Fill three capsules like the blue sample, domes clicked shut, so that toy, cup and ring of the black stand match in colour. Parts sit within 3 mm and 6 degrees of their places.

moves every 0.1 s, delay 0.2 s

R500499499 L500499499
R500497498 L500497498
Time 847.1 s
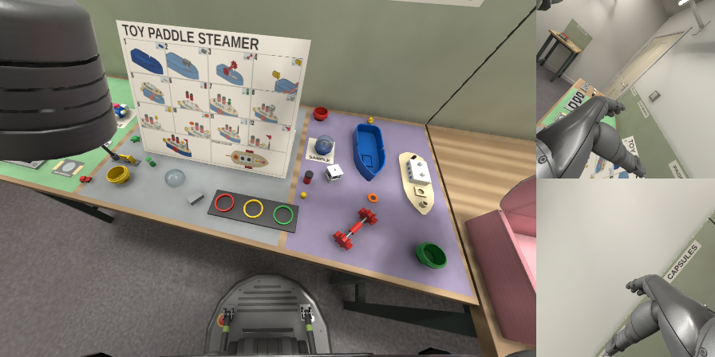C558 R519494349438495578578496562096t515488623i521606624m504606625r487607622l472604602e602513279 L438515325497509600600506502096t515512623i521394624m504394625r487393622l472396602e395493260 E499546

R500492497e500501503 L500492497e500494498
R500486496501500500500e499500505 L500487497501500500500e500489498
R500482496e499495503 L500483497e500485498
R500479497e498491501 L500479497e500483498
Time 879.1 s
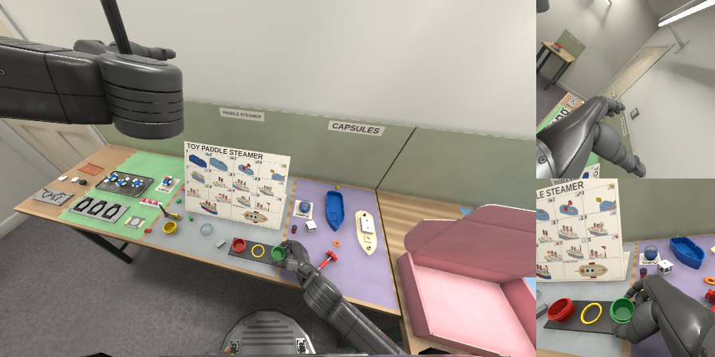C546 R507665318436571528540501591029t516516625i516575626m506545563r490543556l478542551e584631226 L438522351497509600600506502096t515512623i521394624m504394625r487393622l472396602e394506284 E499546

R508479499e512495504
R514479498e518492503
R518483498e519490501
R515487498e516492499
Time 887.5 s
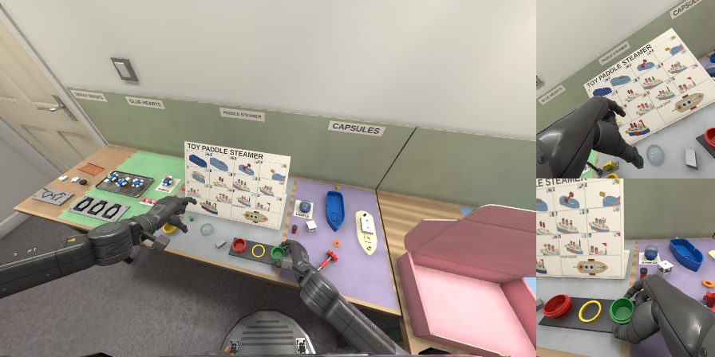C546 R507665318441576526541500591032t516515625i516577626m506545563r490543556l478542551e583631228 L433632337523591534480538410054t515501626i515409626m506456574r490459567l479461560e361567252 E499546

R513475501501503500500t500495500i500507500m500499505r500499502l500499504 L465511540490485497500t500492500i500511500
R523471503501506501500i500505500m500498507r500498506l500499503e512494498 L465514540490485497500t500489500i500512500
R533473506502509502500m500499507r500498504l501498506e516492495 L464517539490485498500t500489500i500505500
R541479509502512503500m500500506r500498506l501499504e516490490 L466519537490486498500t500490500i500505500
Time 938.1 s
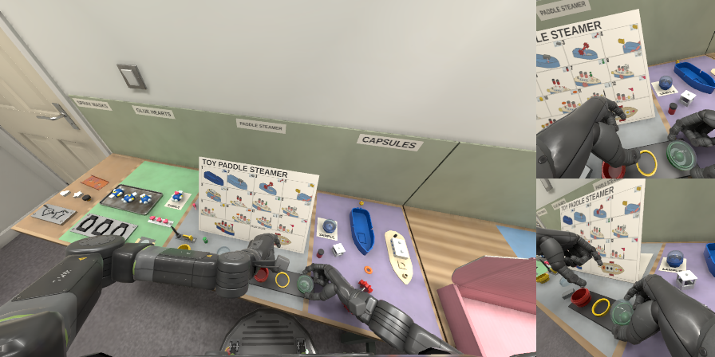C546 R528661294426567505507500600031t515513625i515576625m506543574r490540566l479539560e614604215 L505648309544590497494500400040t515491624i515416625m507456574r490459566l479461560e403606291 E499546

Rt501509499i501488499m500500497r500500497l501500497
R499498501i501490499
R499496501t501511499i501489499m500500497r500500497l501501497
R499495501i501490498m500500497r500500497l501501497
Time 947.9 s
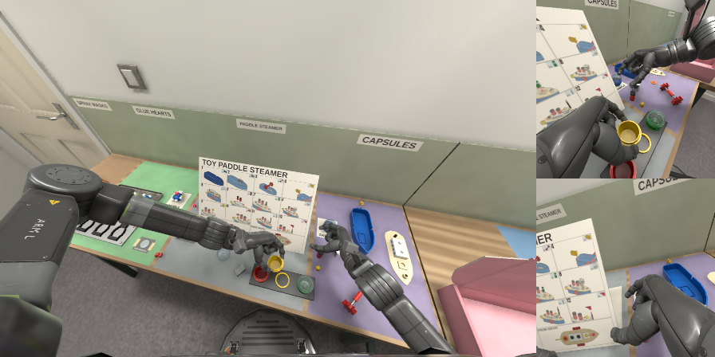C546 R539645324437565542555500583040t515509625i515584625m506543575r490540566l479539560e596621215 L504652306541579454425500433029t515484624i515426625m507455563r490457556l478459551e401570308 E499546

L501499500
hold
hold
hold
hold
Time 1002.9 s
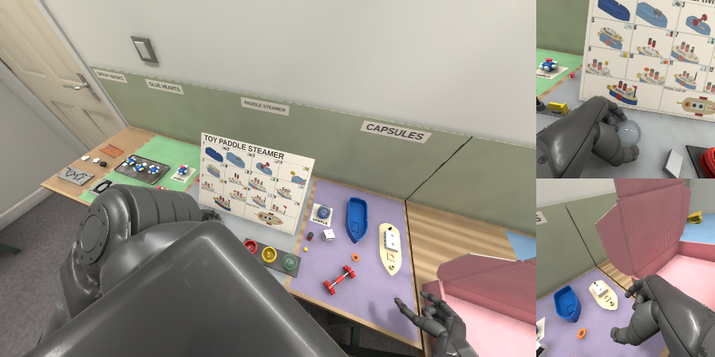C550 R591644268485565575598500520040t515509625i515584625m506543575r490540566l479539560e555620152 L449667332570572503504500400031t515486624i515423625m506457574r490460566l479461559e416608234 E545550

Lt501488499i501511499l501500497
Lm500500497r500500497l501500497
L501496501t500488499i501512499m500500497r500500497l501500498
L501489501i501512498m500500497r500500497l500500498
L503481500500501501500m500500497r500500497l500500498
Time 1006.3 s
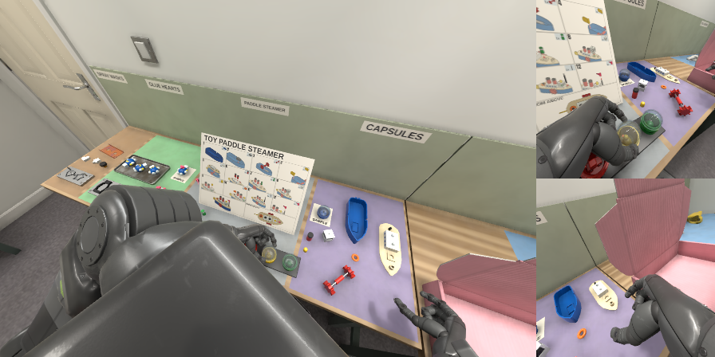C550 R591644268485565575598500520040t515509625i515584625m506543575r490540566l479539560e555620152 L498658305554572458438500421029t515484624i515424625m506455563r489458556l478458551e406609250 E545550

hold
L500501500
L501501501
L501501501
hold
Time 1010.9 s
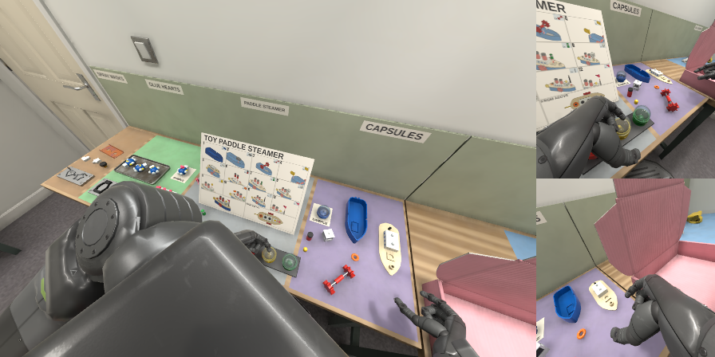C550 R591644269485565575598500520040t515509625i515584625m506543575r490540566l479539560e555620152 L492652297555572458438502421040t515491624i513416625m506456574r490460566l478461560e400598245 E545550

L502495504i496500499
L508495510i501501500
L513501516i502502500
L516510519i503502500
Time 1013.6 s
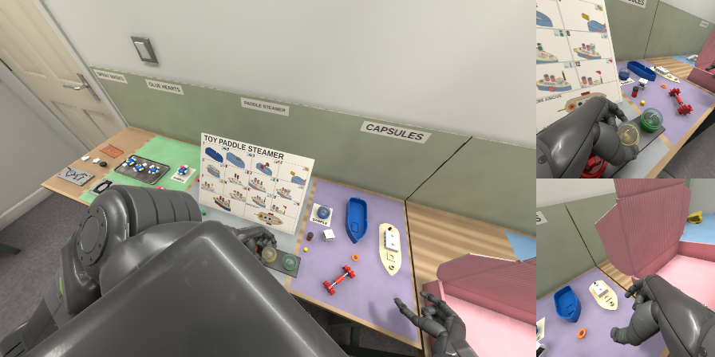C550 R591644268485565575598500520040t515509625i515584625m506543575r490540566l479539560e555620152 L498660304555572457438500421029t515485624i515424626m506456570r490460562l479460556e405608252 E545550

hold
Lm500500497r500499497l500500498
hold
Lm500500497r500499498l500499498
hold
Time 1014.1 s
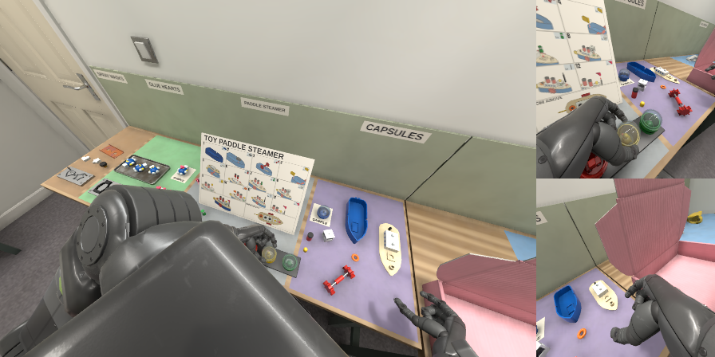C550 R591644268485565575598500520040t515509625i515584625m506543575r490540566l479539560e555620152 L498659304555572457438500421029t515485624i515425625m506456566r490460559l479460553e405608252 E545550

L501500500
L501502500m500499499r500499499l500499499
L500503501
L500503501
Lr500498499
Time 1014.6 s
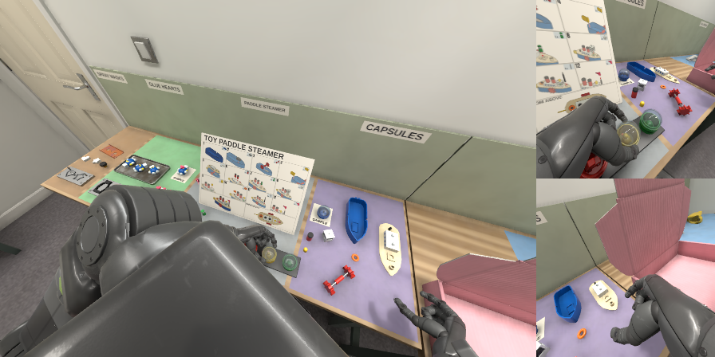C550 R591644268485565575598500520040t515509625i515584625m506543575r490540566l479539560e555620152 L498659304555572457438500421030t515485624i515425625m506456563r490459557l478459551e405608252 E545550

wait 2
Lt500494499i500505499r500501500
Lt499500500i500501500
Lt500501500i500499500
Lt500502500i500499500
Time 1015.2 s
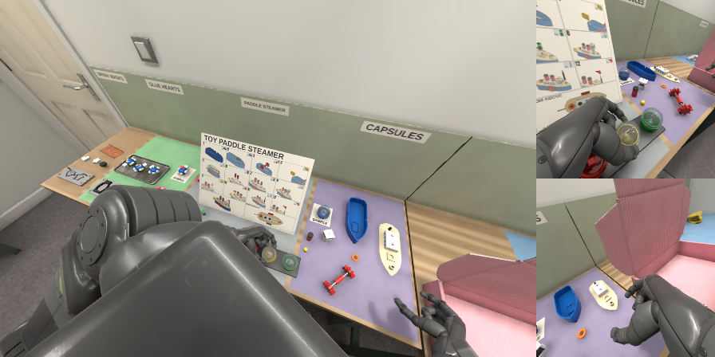C550 R591644268485565575598500520040t515509625i515584625m506543575r490540566l479539560e555620152 L498660304555572457438500421030t515485624i515424625m506455563r490457556l478459551e405608252 E545550

Lt500502500i500498500
Lt500503500i500497500
Lt500505500i500493500m500501504r500501502l500501503
Lt500503500m500502507r500502506
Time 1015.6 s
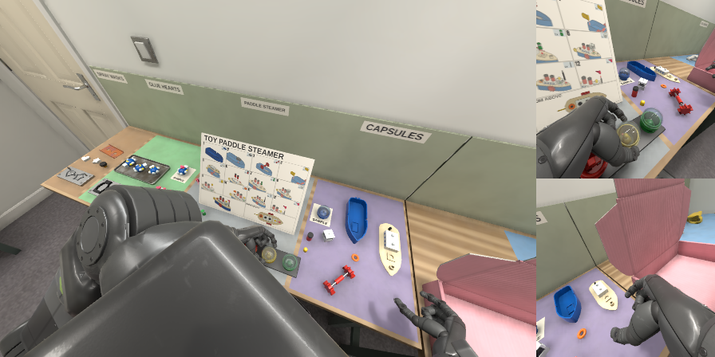C550 R591644268485565575598500520040t515509625i515584625m506543575r490540566l479539560e555620152 L498660304555572457438500421034t515487624i515422625m506455563r490458556l478459551e405608252 E545550

Lm500501509l501502506
Ll501501504
Lm500499504r500500502l500500503
L501499501m500500502r500500502l500500502
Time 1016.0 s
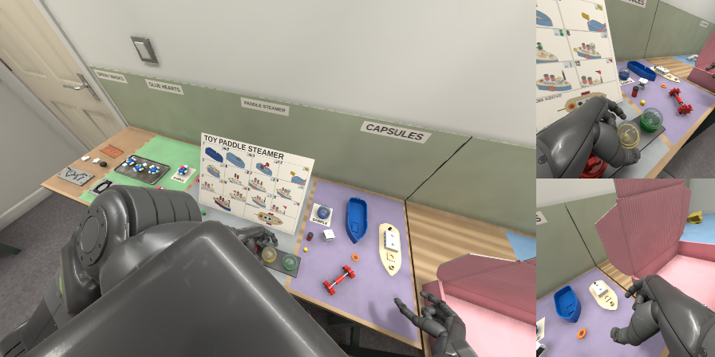C550 R591644268485565575598500520040t515509625i515584625m506543575r490540566l479539560e555620152 L498660304555572457438500421040t515491624i515416625m506457569r490460561l478460554e405608252 E545550

L500494501m500500502
L499486502r500500502l501500502
L496478506500498500500r500500502
L491471511500496500500r500500502l500500501
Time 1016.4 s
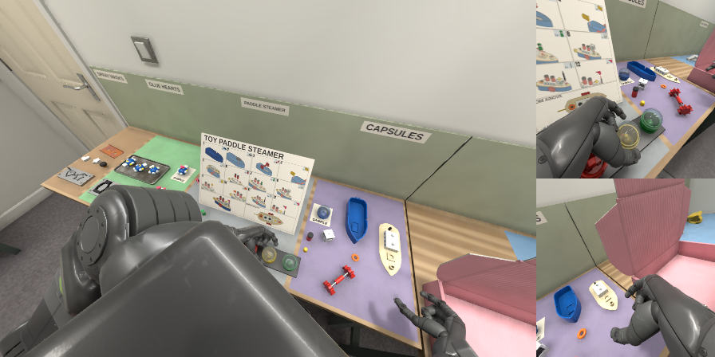C550 R591644268485565575598500520040t515509625i515584625m506543575r490540566l479539560e555620152 L498659304555572457438500421040t515491624i515415625m506457574r490460563l478461558e405608252 E545550

L486469517500493500500
L482471524500489499500
L480474528500486499500e497491490
L478477530500485499500e500494490
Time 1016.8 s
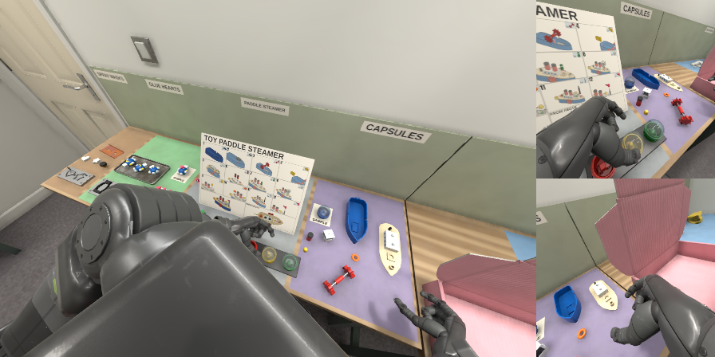C550 R591644268485565575598500520040t515509625i515584625m506543575r490540566l479539560e555620152 L495649308557572460442501419040t515491624i515415625m506457574r490460565l479461559e401604251 E545550

L477480532500485498500e500496492
L477483532500485498500
L478487530500485499500
L481492527500486499500
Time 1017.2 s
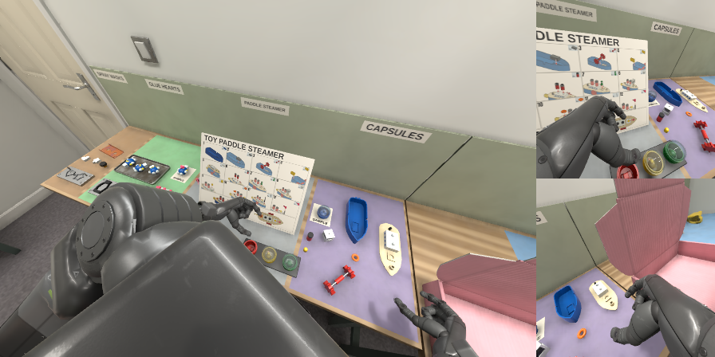C550 R591644268485565575598500520040t515509625i515584625m506543575r490540566l479539560e555620152 L484637323566571475462502407040t515491624i515415625m506457574r490460566l478461559e401601248 E545550

L485495522500489499500
L489497516500492499500
L493498510500495500500
hold
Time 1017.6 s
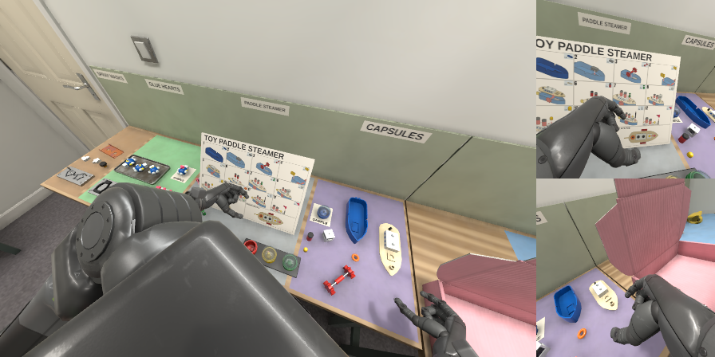C550 R591644268485565575598500520040t515509625i515584625m506543575r490540566l479539560e555620152 L476633334571569488482502402040t515491624i515415625m506457574r490460566l478461559e402602247 E545550

L501500501
hold
hold
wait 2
B498502498
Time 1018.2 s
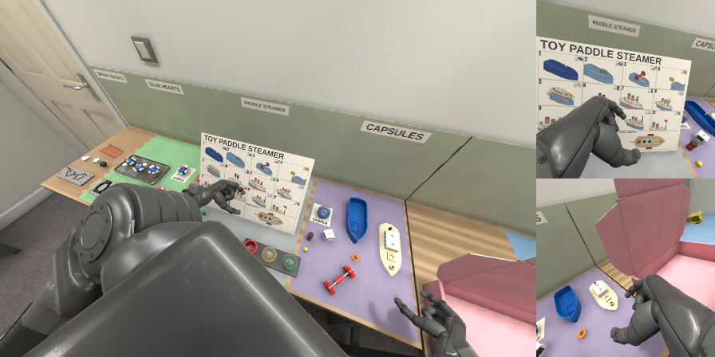C550 R591644268485565575598500520040t515509625i515584625m506543575r490540566l479539560e555620152 L474633337571569491486502401040t515491624i515415625m506457574r490460566l478461559e402603247 E545550

B493506495
B488511492
B484516488
B480520485
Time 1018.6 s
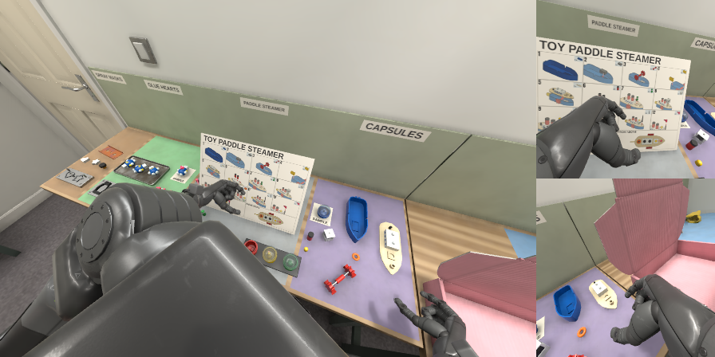C550 R591644268485565575598500520040t515509625i515584625m506543575r490540566l479539560e554620151 L473633337571570491486502401040t515491624i515415625m506457574r490460566l478461559e401602247 E544550

B475524482
B472528479
B468532475
B464535473
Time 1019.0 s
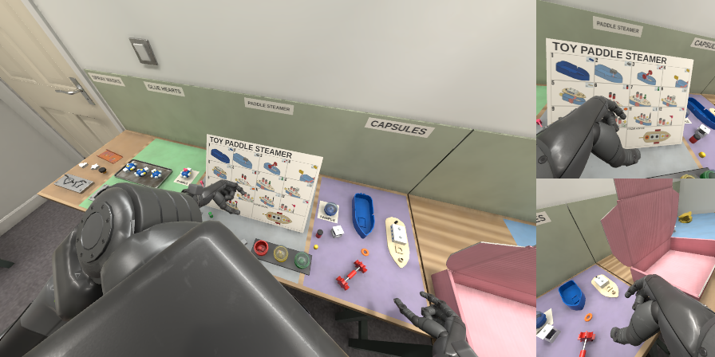C550 R591644268485565575598500520040t515509625i515584625m506543575r490540566l479539560e557620152 L473633337571570491486502401040t515491624i515415625m506457574r490460566l478461559e404602246 E544550

L499500502 B461538471
B459541469
B456544467
B454546465
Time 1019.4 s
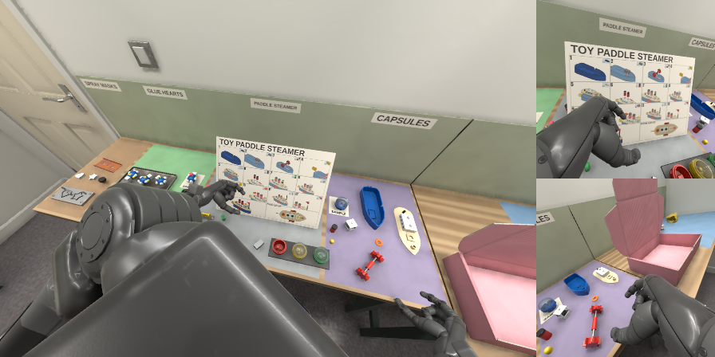C550 R591644268485565575598500520040t515509625i515584625m506543575r490540566l479539560e554620152 L474633337571570491486502401040t515491624i515415625m506457574r490460566l478461559e402602247 E544550

B453548464
B452550463
B450551462
B449551461
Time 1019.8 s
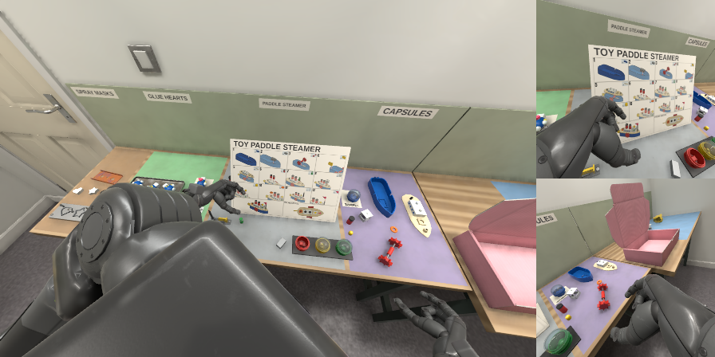C550 R591644268485565575598500520040t515509625i515584625m506543575r490540566l479539560e560620153 L474633337571569491486502401040t515491624i515415625m506457574r490460566l478461559e406603247 E545550

B449551461
B450550462
B451550462
B452549463
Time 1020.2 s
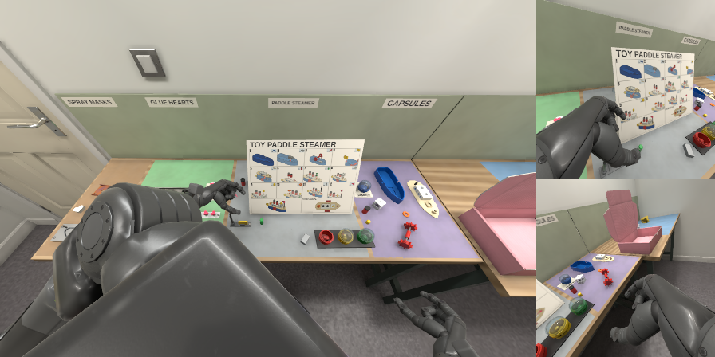C550 R591644268485565575598500520040t515509625i515584625m506543575r490540566l479539560e555620152 L474633337571569491486502401040t515491624i515415625m506457574r490460566l478461559e402603248 E545550

B454547465
B455546466
B457543468
B459540469
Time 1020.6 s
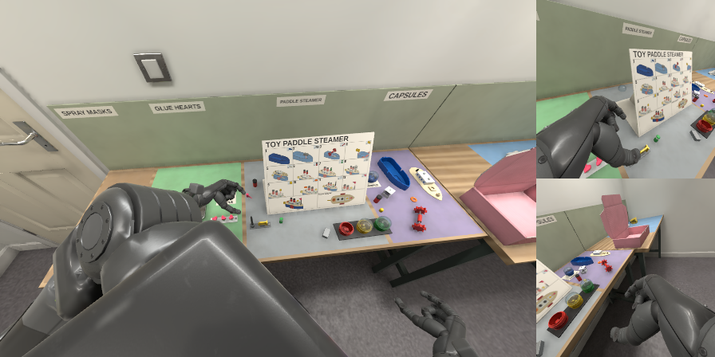C550 R592644268485565575598500520040t515509625i515584625m506543575r490540566l479539560e560620153 L474633337571569491486502401040t515491624i515415625m506457574r490460566l478461559e406603247 E545550

B463537471
B467533475
B470530478
B473527480
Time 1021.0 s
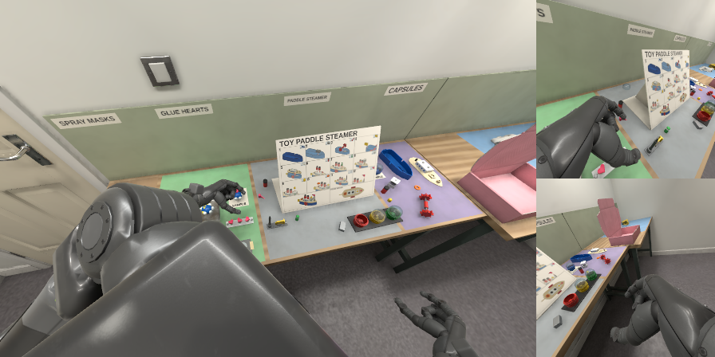C550 R592644269485565575598499520040t515509625i515584625m506543575r490540566l479539560e560620153 L474633337572569491486502401040t515491624i515415625m506457574r490460566l478461559e406603247 E545550

B477522483
B481518486
B486513489
B491509493
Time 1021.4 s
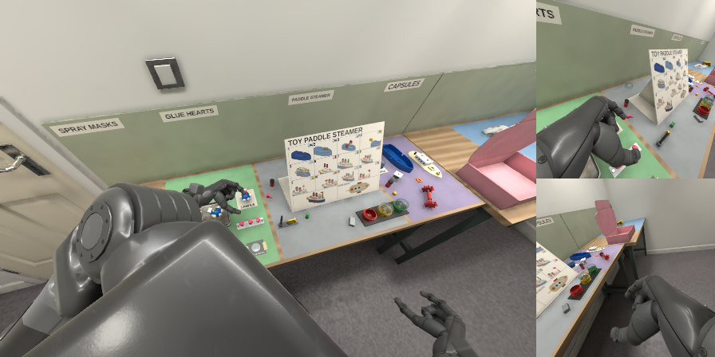C550 R592644268485565575598500520040t515509625i515584625m506543575r490540566l479539560e558620152 L474633337572569491486502401040t515491624i515415625m506457574r490460566l478461559e404603247 E545550

B495504497
hold
hold
hold
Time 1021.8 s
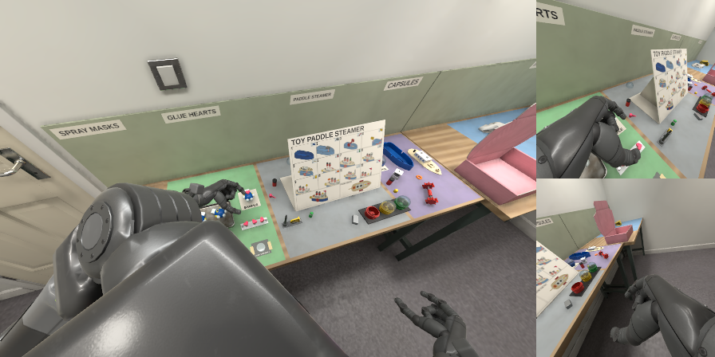C550 R592644268485565575598500520040t515509625i515584625m506543575r490540566l479539560e556620152 L475633337571569491486502401040t515491624i515415625m506457574r490460566l478461559e403603248 E545550

hold
hold
hold
hold
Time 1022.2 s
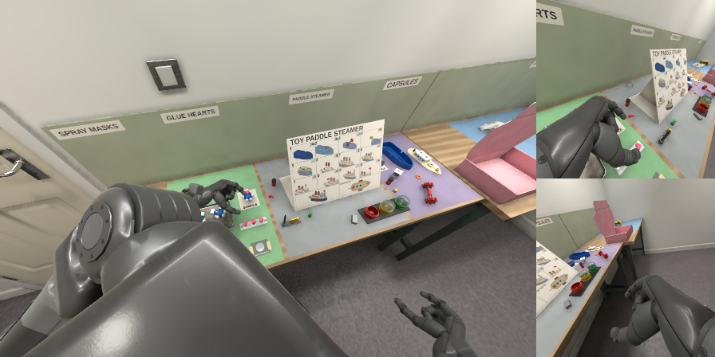C550 R591644268485565575598500520040t515509625i515584625m506543575r490540566l479539560e555620152 L474633337571570491486502401040t515491624i515415625m506457574r490460566l478461559e402603248 E544550

hold
L506498510500498500500t500499500i500502500
L512497521500496500500i500501500
L517497532500494499500
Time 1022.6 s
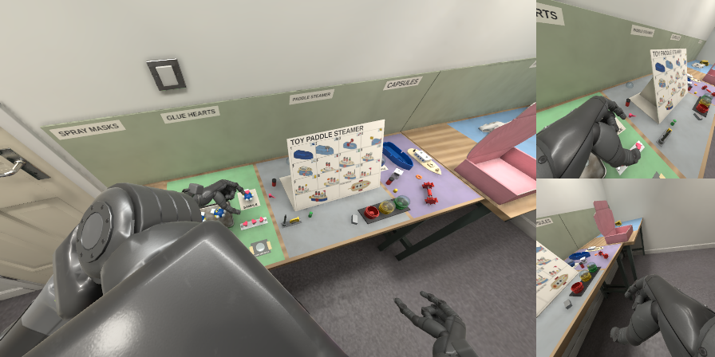C550 R591644268485565575598500520040t515509625i515584625m506543575r490540566l479539560e555620152 L474633338571569491486502401040t515491624i515415625m506457574r490460566l478461559e402603248 E545550

L520497539500493499500
L523500543500492499500
L525503545500491499500
L525506546500491499500
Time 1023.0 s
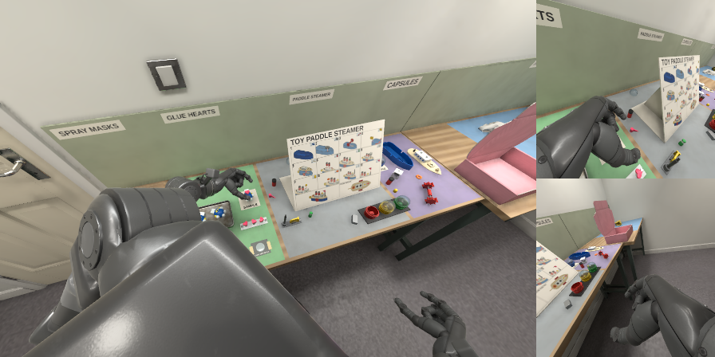C550 R591644268485565575598500520040t515509625i515584625m506543575r490540566l479539560e555620152 L482631352573568498495502400039t515490624i515417625m506457574r490460566l478461559e408614259 E545550

L525508546500491499500
L525511546500491499500
L525514545500491499500
L524516544500491499500
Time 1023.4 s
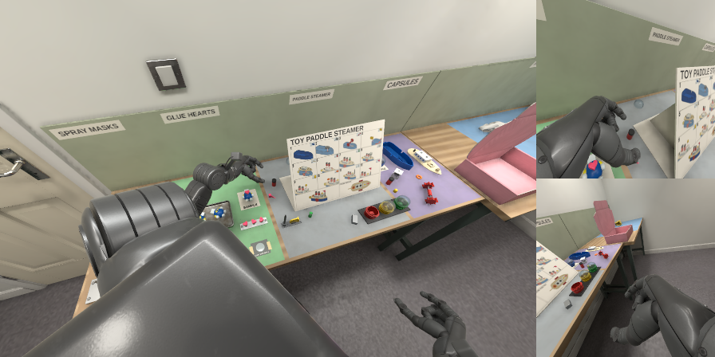C550 R591644268485565575598500520040t515509625i515584625m506543575r490540566l479539560e555620151 L493635373574567508509502400039t515490624i515417625m506457574r490460566l478461559e422627277 E545550

L525518545500491499500
L524520544500491499500
L523522542500491499500
L522524539500492499500
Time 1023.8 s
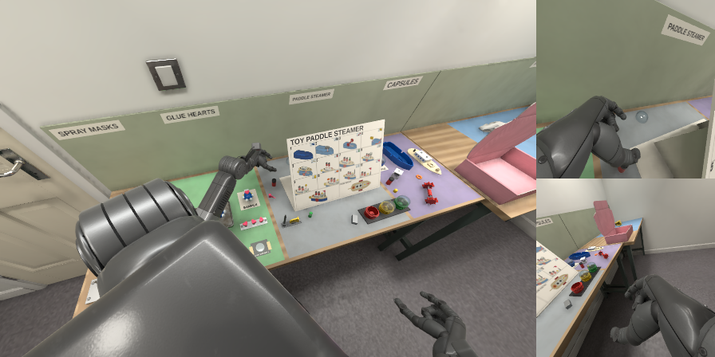C550 R591644268485565575598500520040t515509625i515584625m506543575r490540566l479539560e554620151 L503642393574565517522501402039t515490624i515417625m506457574r490460566l478461559e440633290 E545550

L520525535500493500500
L516523529500494500500e526497518
L512518522500495500500e513495516
L507512514500496500500e506496511
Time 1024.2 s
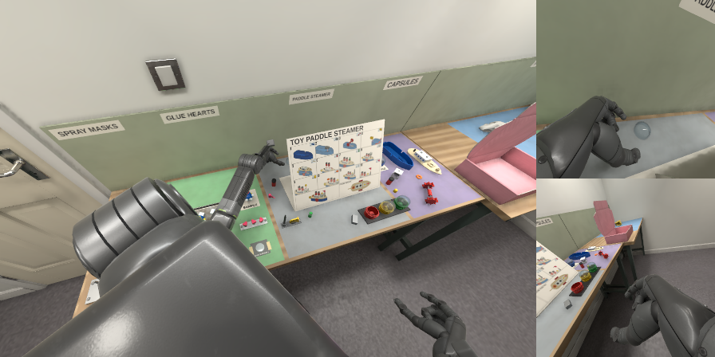C550 R591644268485565575598500520040t515509625i515584625m506543575r490540566l479539560e554620151 L512652409572564525532500405039t515490624i515417625m506457574r490460566l478461559e456633300 E545550

L504506508
L502503503
L501500501
hold
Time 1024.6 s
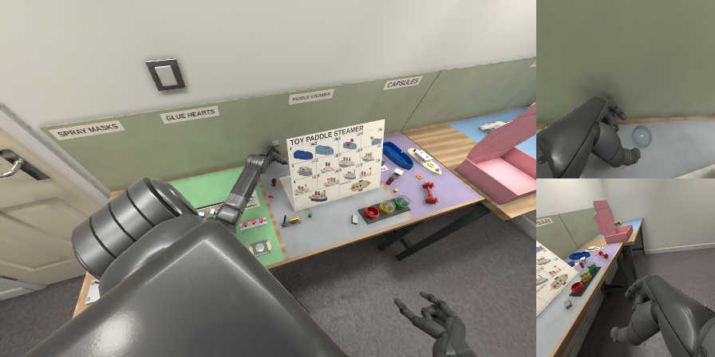C550 R591644268485565575598500520040t515509625i515584625m506543575r490540566l479539560e554620151 L515657415572564528536500407039t515490624i515417625m506457574r490460566l478461559e460632306 E545550

hold
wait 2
L508505503
L516510507
L522513509
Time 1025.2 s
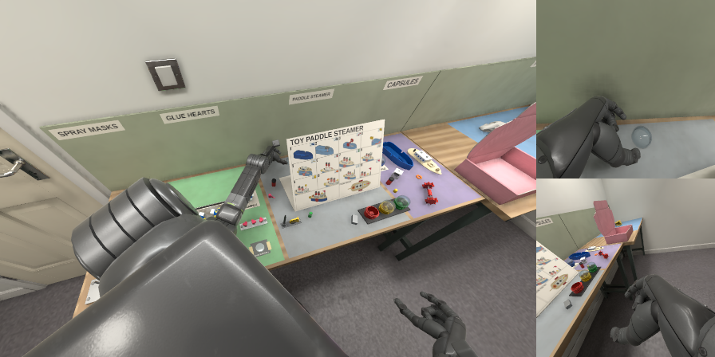C550 R591644268485565575598500520040t515509625i515584625m506543575r490540566l479539560e554620151 L515657415571564528536500407039t515490624i515417625m506457574r490460566l478461559e460632306 E545550

L522514510500499500500e512494513
L517514508
L511514505
L507511502
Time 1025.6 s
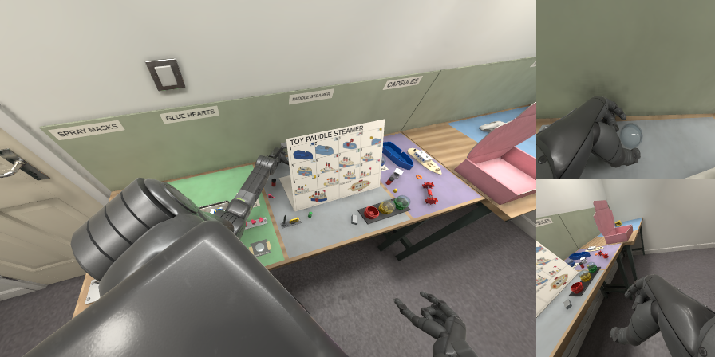C550 R591644268485565575598500520040t515509625i515584625m506543575r490540566l479539560e554620151 L524663419571564528537500407039t515490624i515417625m506457574r490460566l478461559e466630310 E544550

L503507501
hold
hold
Lt500498500i500503500
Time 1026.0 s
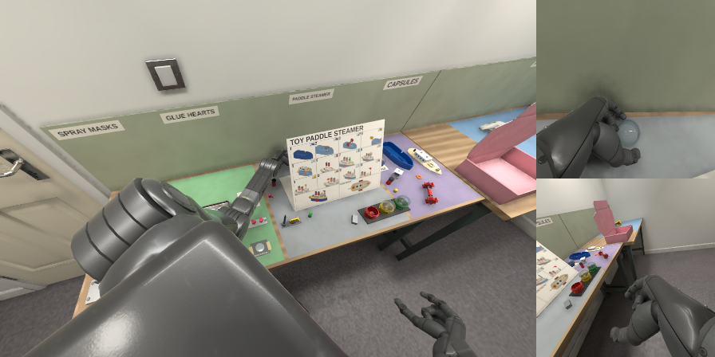C550 R591644268485565575598500520040t515509625i515584625m506543575r490540566l479539560e554620151 L527667420571564528537500407039t515490624i515417625m506457574r490460566l478461559e469628313 E545550

Lt500496500i500505500
Lt500496500i500505500
Lt500496500i500505500
Lt500496500i500505500
Lt500496500i500505500
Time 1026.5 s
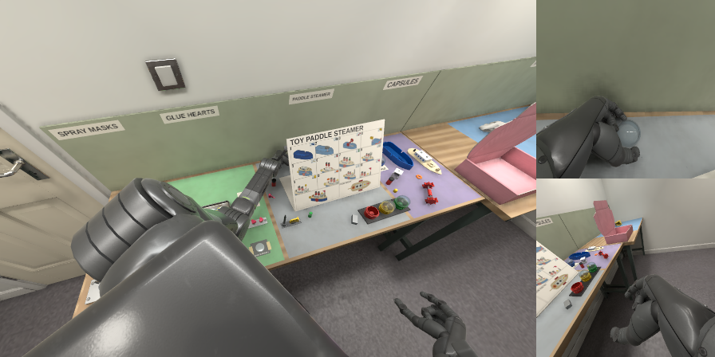C550 R591644268485565575598500520040t515509625i515584625m506543575r490540566l479539560e554620151 L527667420571564528537500407034t515487624i515421625m506457574r490460566l479461559e470628313 E545550

Lt500498500i500502500
Lt500494499i501506499m500500498r500500499l500500499
Lt501489499i502510499m500500497r500500497l501500497
Li502511498m500500497
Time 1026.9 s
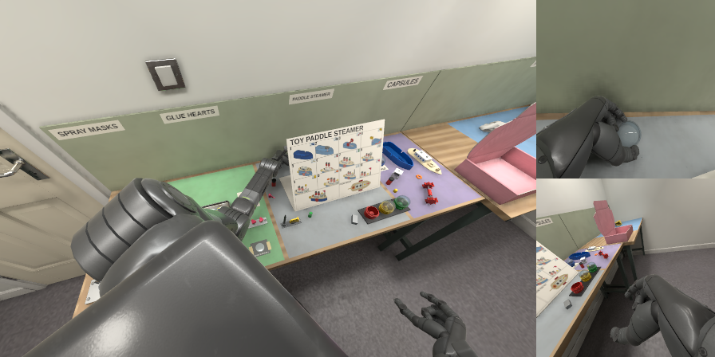C550 R591644268485565575598500520040t515509625i515584625m506543575r490540566l479539560e554620151 L527667420571564528537500407031t515486625i515424625m506457574r490460566l479461559e470628313 E545550

L501499500t501487498i501512498m500500497r500500497
L501494500m500500497r500500497l500500498
L500487500m500500497l500500498
L495478498501502499500m500500497r500500497l500500498
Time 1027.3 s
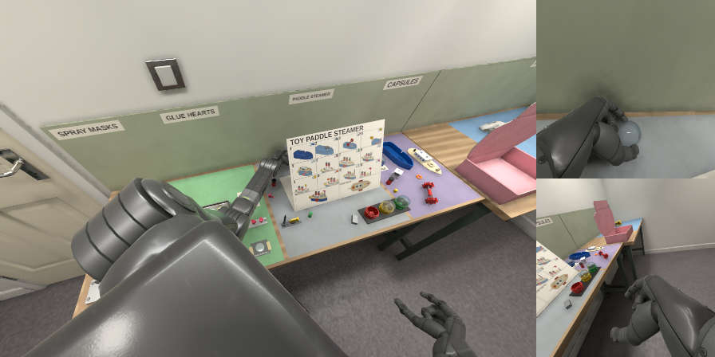C550 R591644268485565575598500520040t515509625i515584625m506543575r490540566l479539560e554620151 L527667420571564528537500407028t515484624i515425625m506457570r491460562l479461556e470628313 E545550

L489473494501505499500m500500497r499500497l500499498
L478480486500511500500
L469489479500516500500m500500497r500499498l500499498
L466493473500518500500
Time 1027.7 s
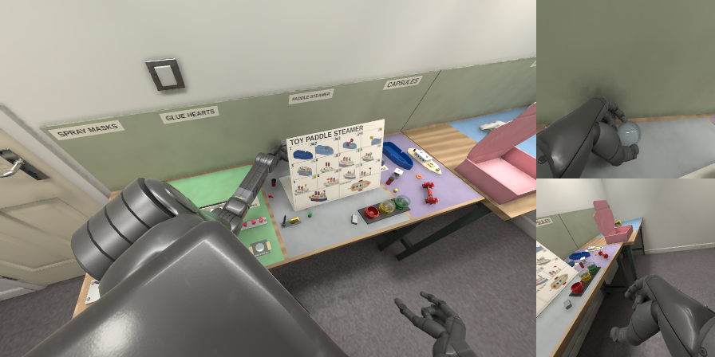C550 R591644268485565575598500520040t515509625i515584625m506543575r490540566l479539560e554620151 L524659419573564526534500406028t515484624i515425625m506457567r490460559l479460554e464629312 E544550

L468492468500517500500
L473488461499515500500m500499499r499499499l500499499
L481484456499511499500
L487482452500507499500
